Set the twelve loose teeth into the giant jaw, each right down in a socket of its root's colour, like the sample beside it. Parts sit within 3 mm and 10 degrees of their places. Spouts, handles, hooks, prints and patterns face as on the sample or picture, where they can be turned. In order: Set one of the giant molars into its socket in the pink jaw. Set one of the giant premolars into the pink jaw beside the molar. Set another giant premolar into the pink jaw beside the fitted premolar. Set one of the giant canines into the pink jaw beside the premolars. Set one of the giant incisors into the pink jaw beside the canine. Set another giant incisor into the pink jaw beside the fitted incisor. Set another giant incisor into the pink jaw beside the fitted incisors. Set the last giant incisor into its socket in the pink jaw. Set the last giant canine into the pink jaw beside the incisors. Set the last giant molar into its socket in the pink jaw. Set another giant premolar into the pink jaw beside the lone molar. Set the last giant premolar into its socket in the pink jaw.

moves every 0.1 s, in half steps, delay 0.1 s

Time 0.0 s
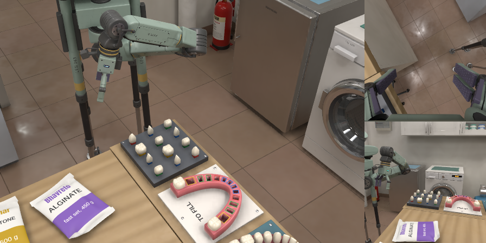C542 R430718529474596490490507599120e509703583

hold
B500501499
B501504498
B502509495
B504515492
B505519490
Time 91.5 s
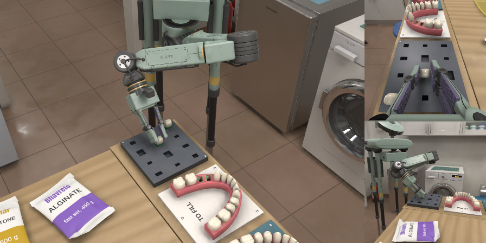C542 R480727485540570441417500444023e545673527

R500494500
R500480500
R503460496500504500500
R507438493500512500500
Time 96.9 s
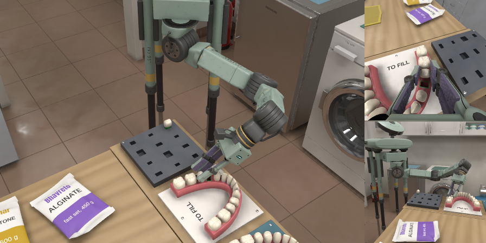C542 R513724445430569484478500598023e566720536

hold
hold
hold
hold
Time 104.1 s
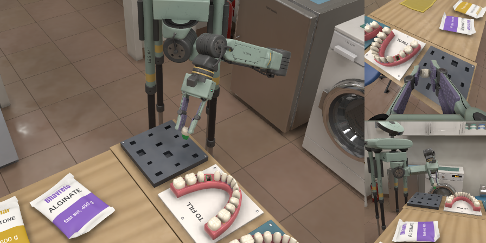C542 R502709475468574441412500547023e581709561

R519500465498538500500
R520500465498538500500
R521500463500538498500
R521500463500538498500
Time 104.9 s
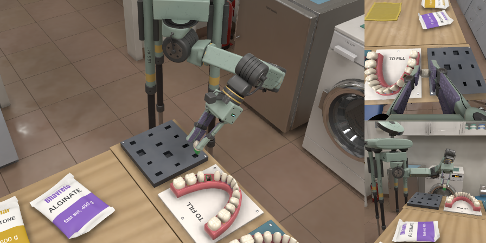C542 R511709459442574467450500587023e576716549

R520500465500538500500
R523502463500538500500
R524506460498538500500
R524518460498534498500
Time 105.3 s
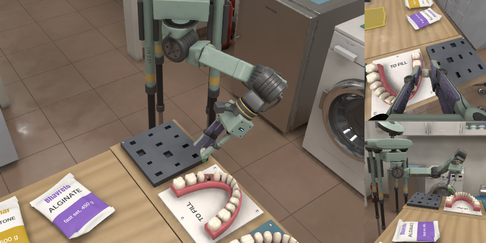C542 R516709452435574484476500597023e569713539

R518538467498526498500
R512544478500516498500
R506536489
R502520498
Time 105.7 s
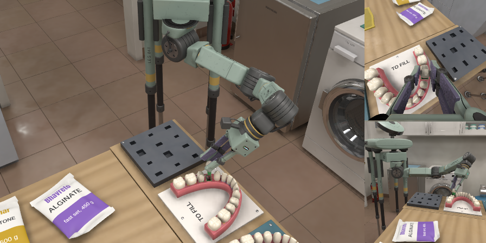C542 R519716446433574495493500600023e561710530

R502510500
hold
hold
hold
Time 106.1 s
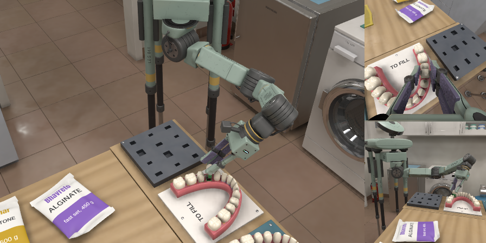C542 R519718446434575495493500600023e561712530

R498504500500502502500
R498512500
R500520500
R500522502
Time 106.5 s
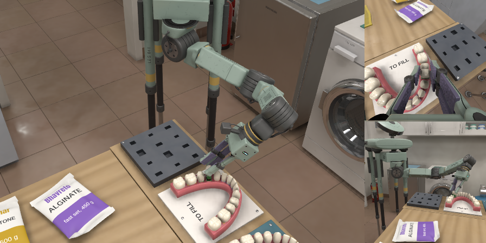C542 R519719446433574496494500600023e561713530

R500522500
R500526500
R500532500
R500524500
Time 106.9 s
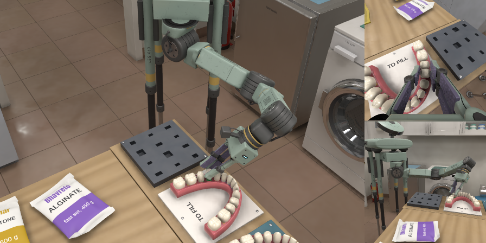C542 R519723446433574495493501600023e562715531

R500510500
R500502500
R500500500
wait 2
R500500500500500500513
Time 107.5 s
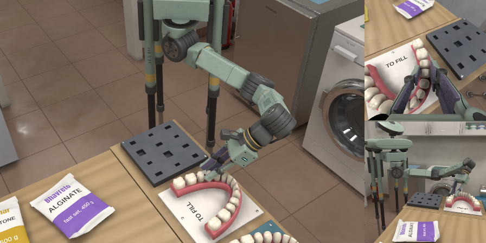C542 R519724446433574495493500600023e562716531

hold
hold
hold
hold
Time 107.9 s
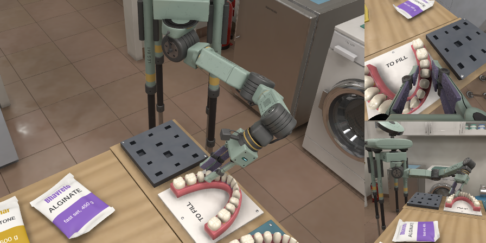C542 R519724446433574495493500600034e562716531

hold
R500492500
R500476500
R499450504500496500500
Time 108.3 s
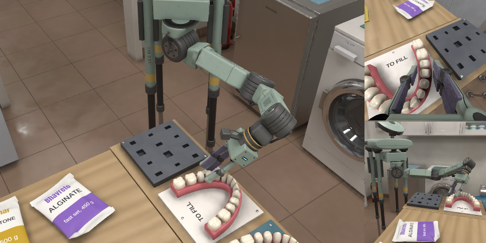C542 R519723446433574495493500600036e562716531

R498426510500492500500
R496416522500484500500
R493424539500476500500
R494448544500476500500
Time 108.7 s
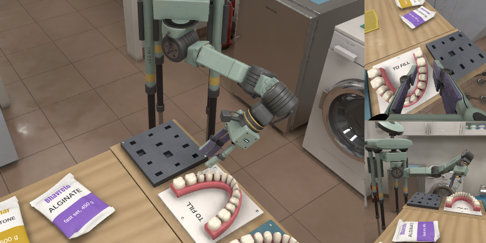C542 R518709449433574490485500599036e563710532

R496470536500486500500
R496488520502494500500
R498498510
hold
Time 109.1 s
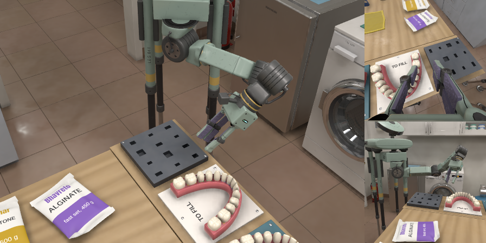C542 R517703455435574484476500597036e569709539

hold
hold
hold
hold
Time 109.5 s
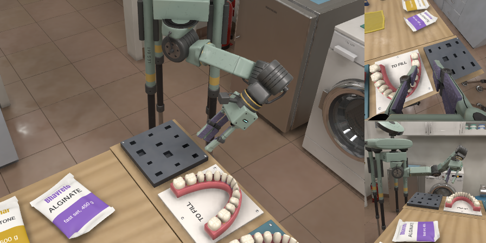C542 R517703456435574484476500597036e569709539

hold
hold
hold
hold
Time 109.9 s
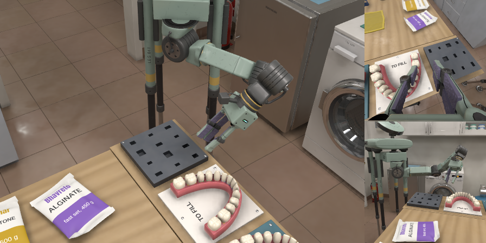C542 R517703456435574484476500597036e569709539

done
